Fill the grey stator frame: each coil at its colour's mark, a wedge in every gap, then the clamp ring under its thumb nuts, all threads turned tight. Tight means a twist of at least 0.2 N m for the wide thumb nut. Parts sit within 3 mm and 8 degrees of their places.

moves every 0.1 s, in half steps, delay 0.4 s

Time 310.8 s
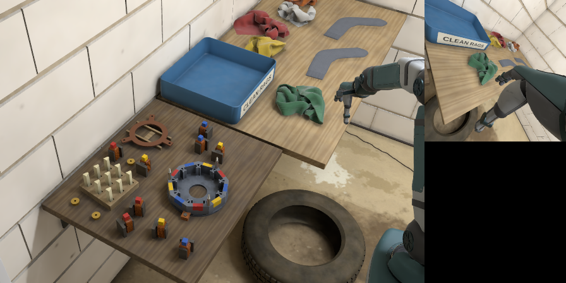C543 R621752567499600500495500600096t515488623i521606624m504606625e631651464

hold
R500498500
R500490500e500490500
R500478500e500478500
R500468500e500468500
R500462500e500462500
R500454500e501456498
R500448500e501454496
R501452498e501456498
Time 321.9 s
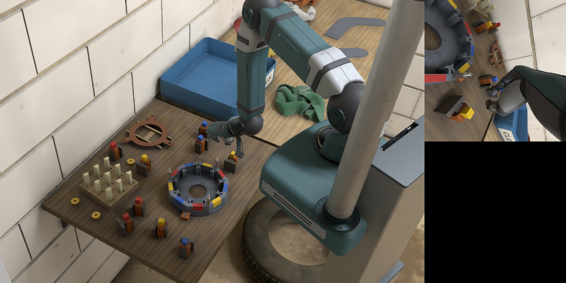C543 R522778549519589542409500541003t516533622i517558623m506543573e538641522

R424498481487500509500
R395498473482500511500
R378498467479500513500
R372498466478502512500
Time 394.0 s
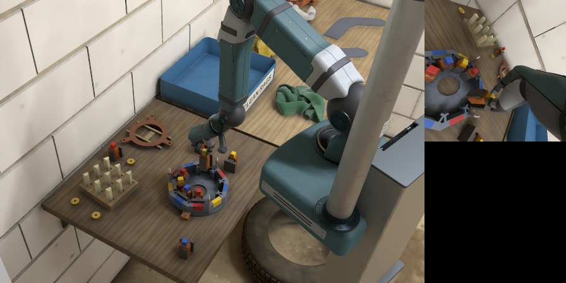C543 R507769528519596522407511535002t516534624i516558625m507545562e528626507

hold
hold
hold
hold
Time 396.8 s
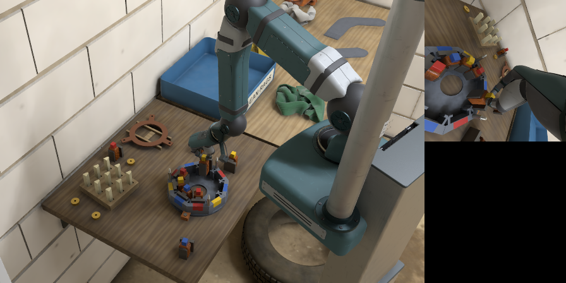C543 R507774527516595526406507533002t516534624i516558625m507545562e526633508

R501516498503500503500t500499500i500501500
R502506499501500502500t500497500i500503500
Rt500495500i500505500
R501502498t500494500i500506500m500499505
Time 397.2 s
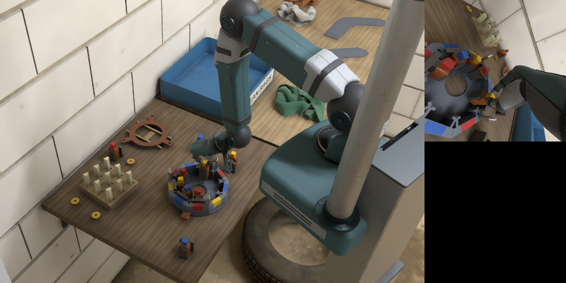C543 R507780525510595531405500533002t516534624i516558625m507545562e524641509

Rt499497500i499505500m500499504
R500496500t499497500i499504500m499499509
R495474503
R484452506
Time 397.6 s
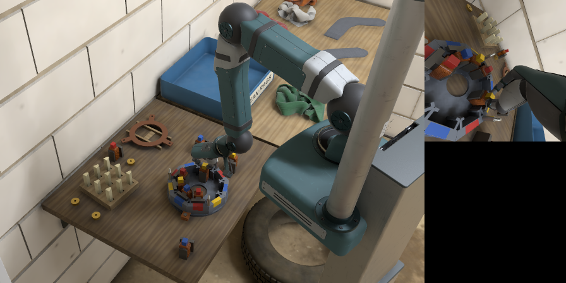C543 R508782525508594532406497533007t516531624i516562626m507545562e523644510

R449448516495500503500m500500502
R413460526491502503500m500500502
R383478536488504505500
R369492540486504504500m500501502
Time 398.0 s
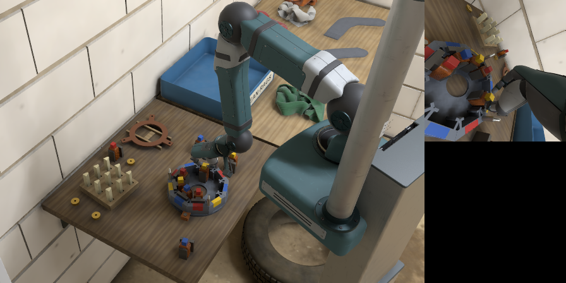C543 R507780525508594532406497533013t515527624i515567626m506543571e523642509

R363496540486506504500
R363498538486508506500
R363506538486508506500
R363516538486508504500
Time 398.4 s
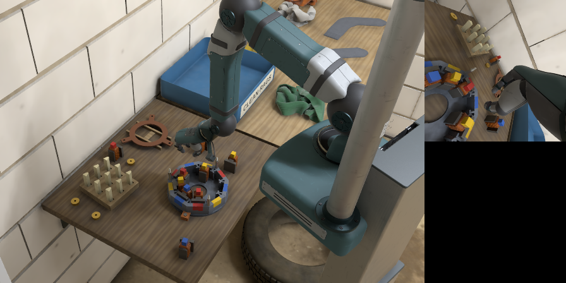C543 R491772530507596527406497534014t515526624i515568626m506543573e522633504

R365526539486510504500
R372532537488510505500
R400522528491508503500
R432510519494506505500
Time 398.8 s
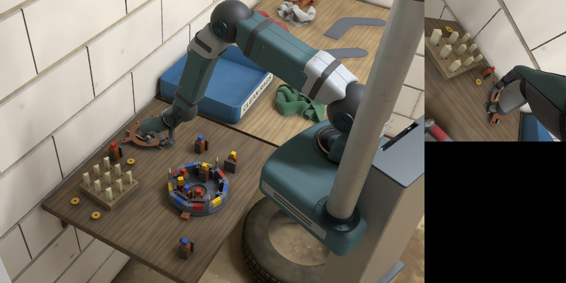C543 R462772538505599516408498539014t515526624i515568626m506544574e517640501

R466502509
hold
hold
R500500500500500500500
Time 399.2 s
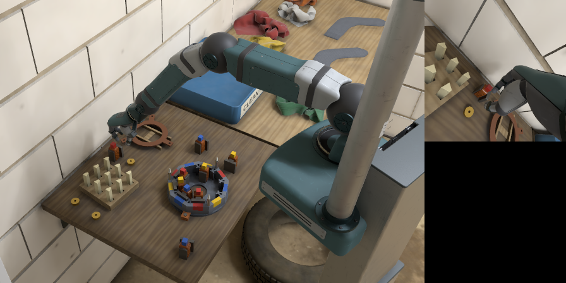C543 R436777545504600506411501545014t515526624i515568626m506544574e513660499

hold
hold
hold
R491506508
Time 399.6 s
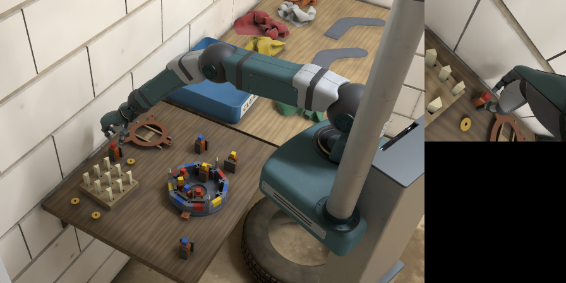C543 R432777546503600505411500546014t515526624i515568626m506544574e513665499

R483514514
R486524511
R495528503
R500526500
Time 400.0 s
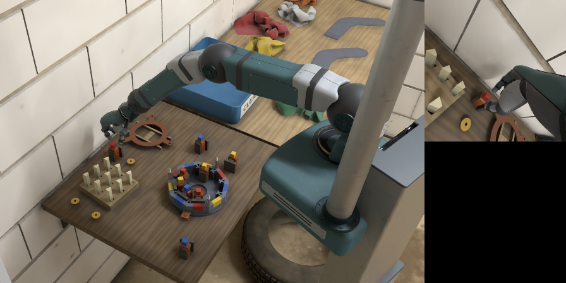C543 R432777546503600505411500546014t515526624i515568626m506544574e513665499

R500518500
R500508500
hold
hold
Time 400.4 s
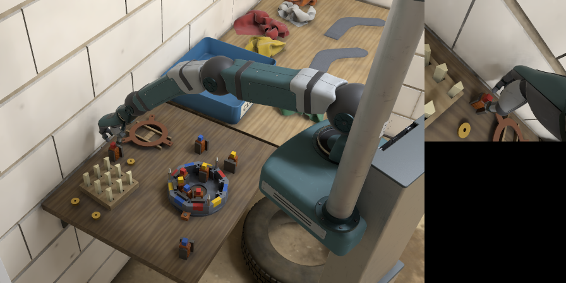C543 R429782548503600505411500546014t515526624i515568626m506544574e514674498

Rt500505500i500494500
hold
Ri500494500
Rt500504500i500494500
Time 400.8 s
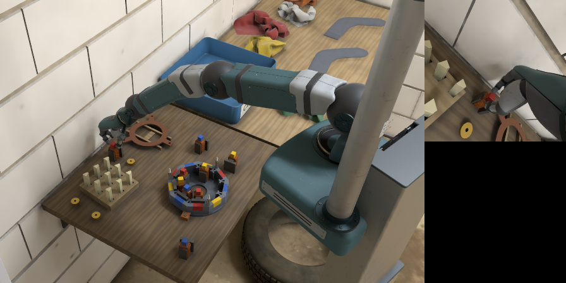C543 R429784548503600505411500546014t515526624i515568626m506544574e514677498

Rt500503500i501494500
Rt500504500i501494500
Rt500501500i500497499
Rt500505498i501493497m500500499
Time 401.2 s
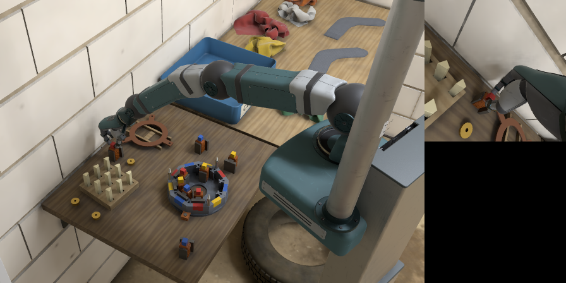C543 R429784548503600505411500546007t515531624i515562626m506544574e514677498

Rt501510497i502489496m500500497
Rt501513496i502487495
Rm500500497
Ri502487495m500500497
Rm500500497
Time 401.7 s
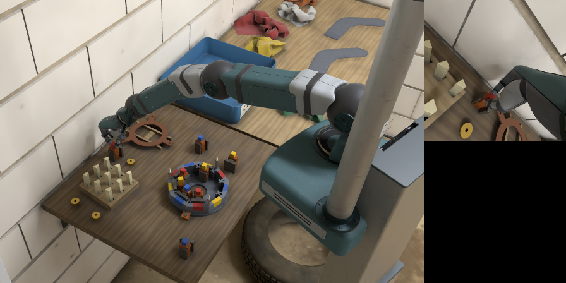C543 R429784548503600505411500546003t515533624i516558625m506544574e514677498

Rt501513496m500500497
hold
R500496500m500500497
R500484500
R500464500
R500436500m500500497
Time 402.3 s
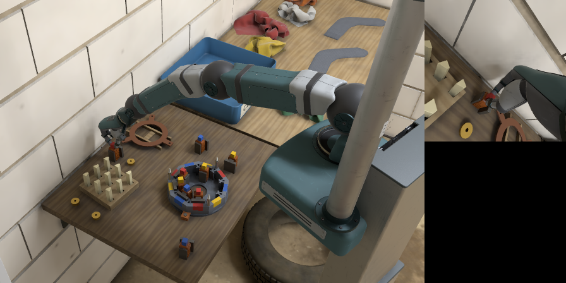C543 R429784548503600505411500546002t515533624i516557625m506544568e514677498

R500412500
R502400501
R509406498
R536428490496504499500
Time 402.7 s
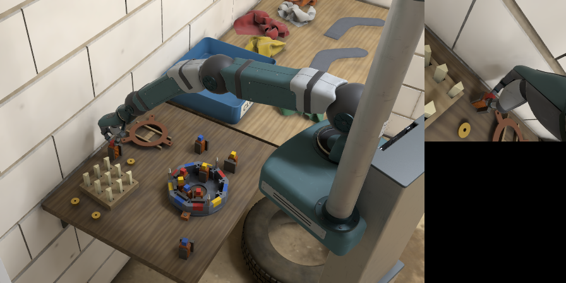C543 R429780548503600505411500546002t515533624i516557625m506544566e514673498

R567454480494510500500
R594478472492514500500
R612490469492516500500
R621498467492518500500
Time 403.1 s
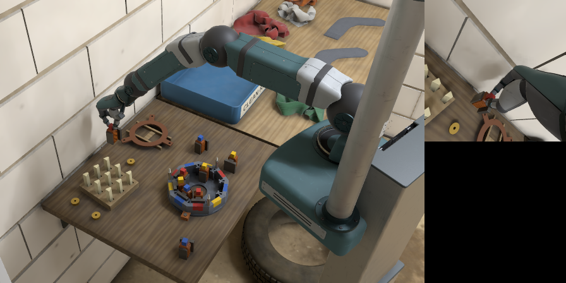C543 R431761548503600505412500547002t515533624i516557625m506544564e513653499

R623498466492518500500
R623500466490520499500
R623500466490522499500
R623500466489522501500
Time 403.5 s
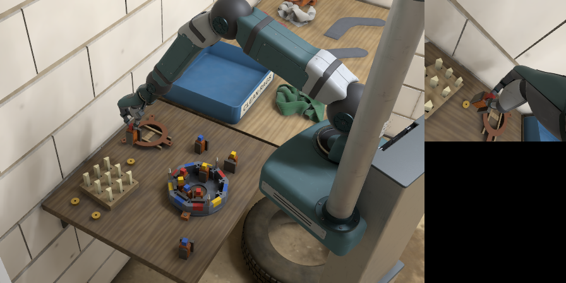C543 R451757542502600500417502556002t515533624i516557625m506544564e518634499

R623500466491522502500
R622500468491524502500
R622500468491526502500
R619500467491528502500
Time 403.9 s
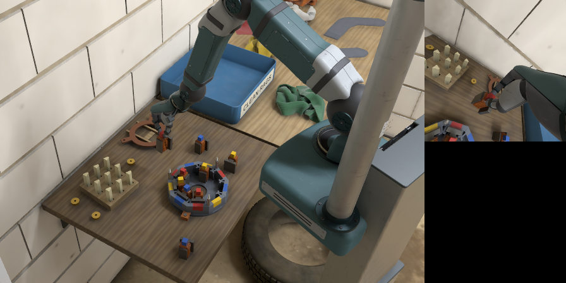C543 R476757534501600493426505567002t515533624i516557625m506544564e525622500

R609500470491526502500
R582508479494520500500
R549518490498512501500
R522528496498506499500
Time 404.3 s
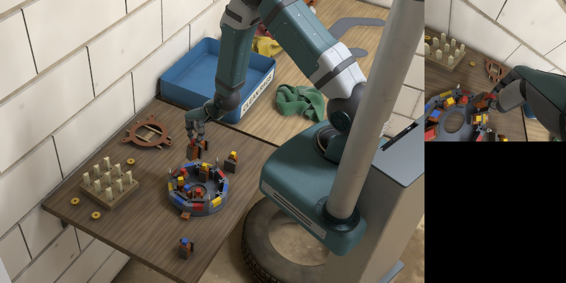C543 R502757526497599488439508579002t515533624i516557625m506544564e532616503

R506534500t503513496i502488496m500501499
R502532501
R500526500
R500518500
